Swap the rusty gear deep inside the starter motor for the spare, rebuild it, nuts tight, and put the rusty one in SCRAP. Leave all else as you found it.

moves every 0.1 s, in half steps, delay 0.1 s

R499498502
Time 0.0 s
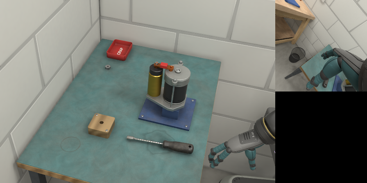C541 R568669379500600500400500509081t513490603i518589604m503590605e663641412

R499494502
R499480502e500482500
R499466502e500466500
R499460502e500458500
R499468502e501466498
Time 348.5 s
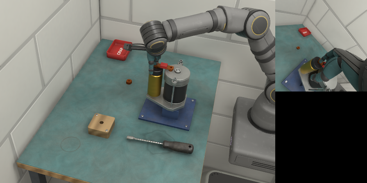C541 R523669480500600500528500596029t513508605i513561605m505537562e594624476

R506500517i499515500
R510498502i499511499e508496507
R511498489i499501500
Ri500496500
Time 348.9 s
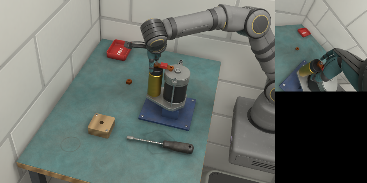C541 R524669482500600500528500596036t513508605i513576605m505537562e594624477

hold
R503500499i500496500
Ri500496500
Ri500495500
hold
R501500496i500494500
R504500489
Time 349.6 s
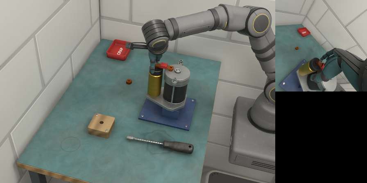C541 R525669481500600500528500596035t513507605i513573605m505537562e595624478

R507500481i499493500
R507498475
R504498474i499490501
R500498478i500488501
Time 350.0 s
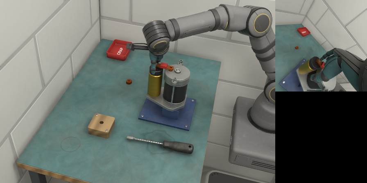C541 R526669480500600500528500596036t513507605i512576605m505537562e595623477

R493500489
R490502503i501497500
R489500513i501504500
R488500521
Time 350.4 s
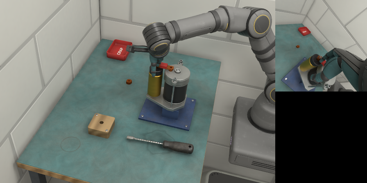C541 R525669477500600500528500596031t513507605i512565606m505537562e595624476

R490500526i500505500
R493500529
R495500530i500509500
R499500525i500512500
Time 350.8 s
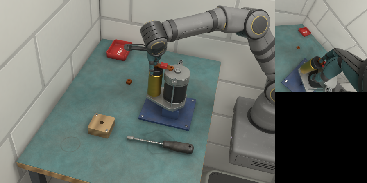C541 R524669479500600500528500596029t513508605i513562605m505537562e594624477

R504500518i500516500
R511500506i499517499
R512498490i499506499
R511498481i500498500
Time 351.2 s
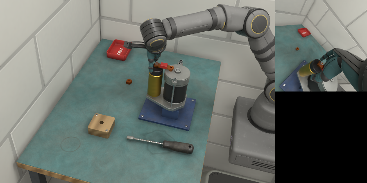C541 R524669482500600500528500596035t513508605i513574605m505537562e594624478

R511498476i500494501
R509498476
R507500477i500493501
R501500481i500490500
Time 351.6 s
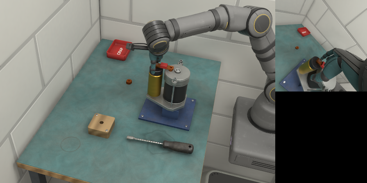C541 R526669479500600500528500596037t513507605i513578605m505537562e595623477

R493502489i501489500
R489502502i501490500
R489502513i500498500
R490500522i500502500
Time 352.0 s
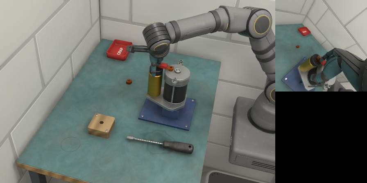C541 R525669477500600500528500596032t513507605i513568605m505537562e595624476

R490500526
R491500529i500506501
R493500529i500508501
R500500523i500512501
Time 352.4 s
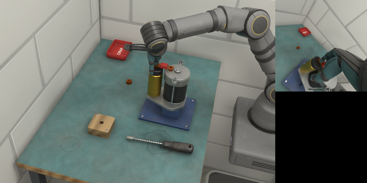C541 R524669479500600500528500596029t513508605i513562605m505537562e594624477

R504500517i500516500
R511500504i499516499
R512500490i499505499
R511498483i500497500
